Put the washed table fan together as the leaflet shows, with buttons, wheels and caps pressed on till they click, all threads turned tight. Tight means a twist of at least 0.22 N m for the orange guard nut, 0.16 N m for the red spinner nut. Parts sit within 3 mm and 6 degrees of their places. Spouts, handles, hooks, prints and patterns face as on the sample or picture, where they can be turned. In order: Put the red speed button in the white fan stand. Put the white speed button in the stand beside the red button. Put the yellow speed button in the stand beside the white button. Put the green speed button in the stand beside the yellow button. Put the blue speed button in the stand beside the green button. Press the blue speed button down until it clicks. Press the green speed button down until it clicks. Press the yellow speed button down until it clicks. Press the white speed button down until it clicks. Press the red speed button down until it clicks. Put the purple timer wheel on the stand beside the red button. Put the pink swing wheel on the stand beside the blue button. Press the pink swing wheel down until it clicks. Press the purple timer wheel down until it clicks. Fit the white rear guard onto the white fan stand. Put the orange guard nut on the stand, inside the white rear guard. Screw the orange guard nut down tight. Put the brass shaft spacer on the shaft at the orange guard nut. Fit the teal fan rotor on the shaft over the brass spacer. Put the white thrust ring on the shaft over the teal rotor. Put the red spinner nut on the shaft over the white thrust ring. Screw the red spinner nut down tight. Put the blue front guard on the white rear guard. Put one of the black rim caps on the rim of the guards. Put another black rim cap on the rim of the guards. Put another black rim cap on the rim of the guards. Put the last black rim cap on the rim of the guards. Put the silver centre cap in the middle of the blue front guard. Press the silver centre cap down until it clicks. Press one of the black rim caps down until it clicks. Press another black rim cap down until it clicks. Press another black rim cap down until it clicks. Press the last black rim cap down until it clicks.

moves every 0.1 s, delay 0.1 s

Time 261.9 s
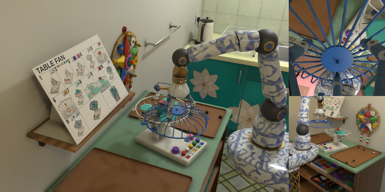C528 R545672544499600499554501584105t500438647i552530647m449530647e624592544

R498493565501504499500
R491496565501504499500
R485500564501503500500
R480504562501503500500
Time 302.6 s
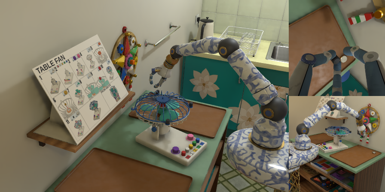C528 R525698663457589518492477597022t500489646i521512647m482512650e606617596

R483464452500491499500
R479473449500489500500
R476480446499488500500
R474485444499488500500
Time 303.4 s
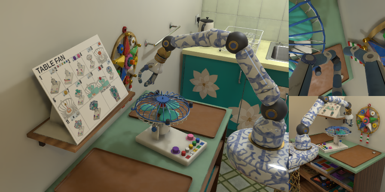C528 R509677618455589504463477590022t500489646i521512647m482512650e607605577

R471503446499488500500
R473509450499491500500
R478514458500493500500
R486517474500495501500
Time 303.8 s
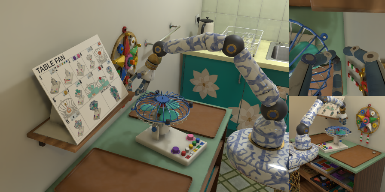C528 R497679595455589496449478583022t500489646i521512647m482512650e601608571

R495518489
R500511498
R500504500
hold
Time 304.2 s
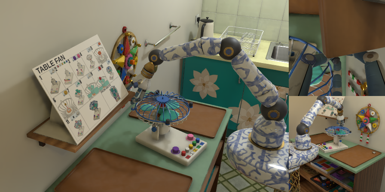C528 R494685587455589495445477580022t500489646i521512647m482512650e598610570

hold
R503500505
R505501509
R504501507
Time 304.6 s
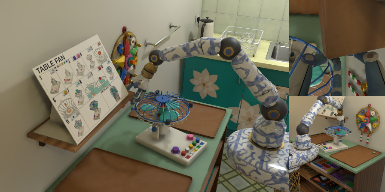C528 R494685588455589494445477580022t500489646i521512647m482512650e598610570

hold
hold
R503492507
R507484514
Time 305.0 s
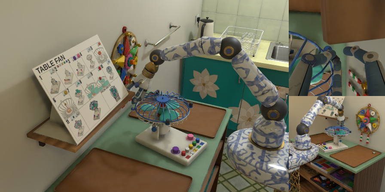C528 R495686590455589494445477581022t500489646i521512647m482512650e599609571

R513476524500498500500
R518473532501495499500
R524475542502492499500
R529481547503490500500
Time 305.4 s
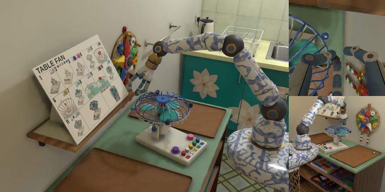C528 R500677599455589494443477578022t500489646i521512647m482512650e603607575

R533491550504488500500
R534501551504486500500
R533512550504485500500
R533521548504485501500
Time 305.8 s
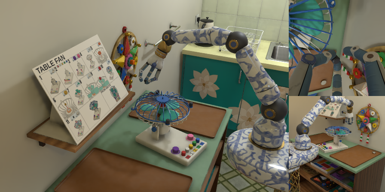C528 R513672620456589490430473566022t500489646i521512647m482512650e609607585

R531530544504484501500
R527537539504484501500
R523545535505484502500
R520550530505484502500
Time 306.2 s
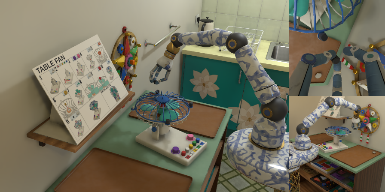C528 R525684640457589485417468546022t500489646i521512647m482512650e613613598

R518553524504484502500
R514556519504485502500
R510558515503486502500
R507560511503487503500
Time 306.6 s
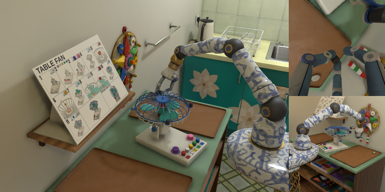C528 R533707651458589481410463523022t500489646i521512647m482512650e615625610

R505557507503489503500
R504552503502491502500
R501538501501495501500
R500526501501498500500
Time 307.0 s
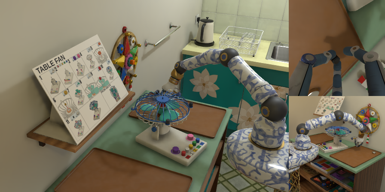C528 R535732654458588476409459506022t500489646i521512647m482512650e614640619

R501513500
hold
hold
hold
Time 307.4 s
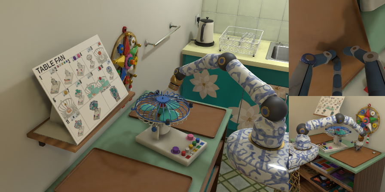C528 R535739655459588476409458504022t500489646i521512647m482512650e613645621

R499502500
R499506500500500501500
R499508500499500501500
R500507500
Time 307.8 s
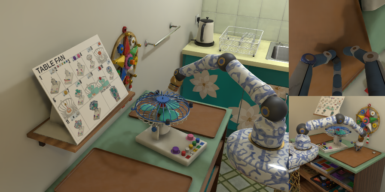C528 R535740655458587476409458504022t500489646i521512647m482512650e613646621

hold
R500501499
hold
Rt500501499
Rt500501500m503497499
Rm501499500
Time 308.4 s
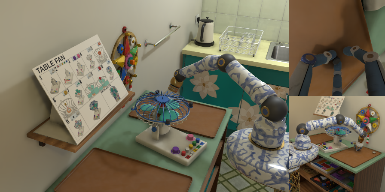C528 R535742655458587475409458505022t500490645i521512647m482513650e613647622

Rt500499500m499500500
Rt500498500i501501500m499500500
Rt500497500i502501500m498500499
Rt500496500i503502500m498501499
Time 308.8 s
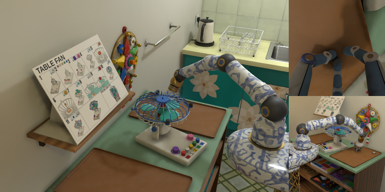C528 R535742655458587475409458505023t500490645i521512647m481514650e612647622

Rt500491501i505503500m494502499
Rt500482502i507504500m494502498
Rt500480502i504503500m497500498
Rt500480503i501501500m500499498
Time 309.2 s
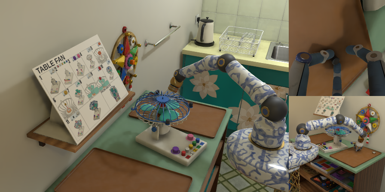C528 R534741655458587475410458505035t500483643i527515647m476515648e612647622

Rt500482504i498499500
Rt500483505i497498500
Rt500483505i496498500m501499500
R503498501t500482506
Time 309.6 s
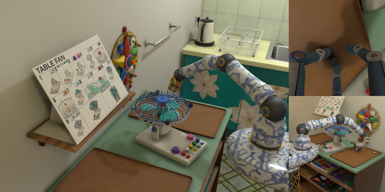C528 R534741655458587475410458505037t500477643i526515647m476514647e612647621

R504493502t500481506
R504490502
R503491502t500489503
R502494501t500496502
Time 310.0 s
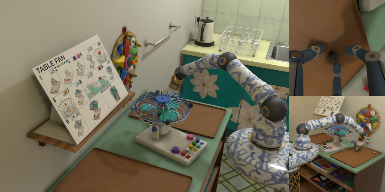C528 R535738655458587475409458505046t500461649i523514647m477513647e613645621

Rt500510499
Rt500513498
R500499500t500511497
Rt500506498
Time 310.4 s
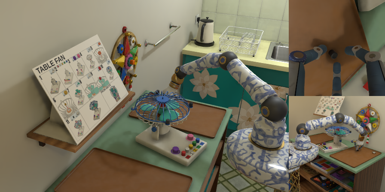C528 R536737655458587475409458505040t500470648i523514647m477513647e614644621

hold
R503495498502498500500t500502499i498499499m502498499
R508487494506495500500t500505499i494496498m507496498
R515479488512491499500t500501500i499499500m502499500
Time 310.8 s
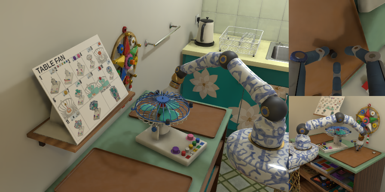C528 R537735655458588476409458502036t500474646i522513646m478513647e614643621

R522472483518485498500t500503499i496497498m504498498
R517468487522480497500t500500501i501500501m498501501
R503468500523478496500t500502499i497499499m503498499
R487484511523478494500t500503499i496498499m504498499
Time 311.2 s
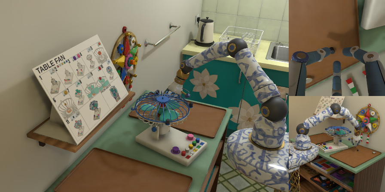C528 R544723650464593492412463470030t500477646i520511646m481511646e620624613

R478509515521479493500t500500501i501501501m498501501
R478524513517484494500t500498501
R485526509510491496500t500498501
R493518504505496498500
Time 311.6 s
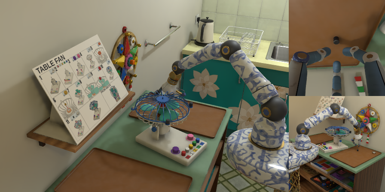C528 R536727656471595509422482440030t500477647i520511646m480511646e611625608

hold
R499502500
hold
hold
R498507500
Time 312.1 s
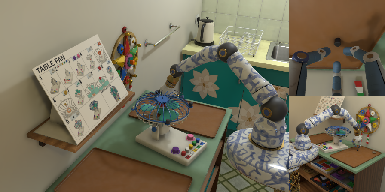C528 R535730657471595511424484437031t500476647i520512647m480512647e608628608

R496514500
R494518501
R494517501
R496515501
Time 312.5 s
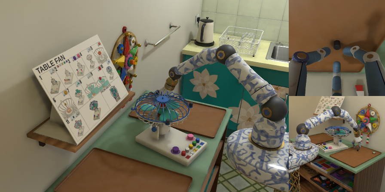C528 R533735657471595511423484438031t500476647i520512647m479512647e606632609

R497512502
R498507501
hold
hold
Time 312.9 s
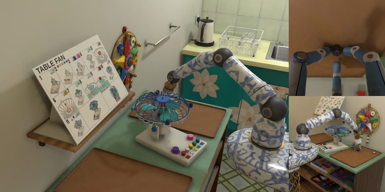C528 R532741657471595511423484438031t500476647i520512647m479512647e604636610

hold
Rt500502501i499499501
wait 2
Rt500502500i498499500
hold
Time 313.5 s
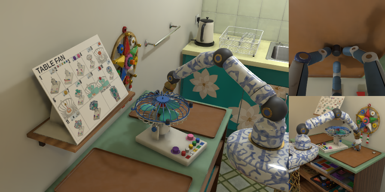C528 R532741657471595511423484438028t500479647i519511648m479512647e604636610

Rt500502500
Rt500502500i498499500
Rt500502500
Rt500502500
Rt500502500i498499500
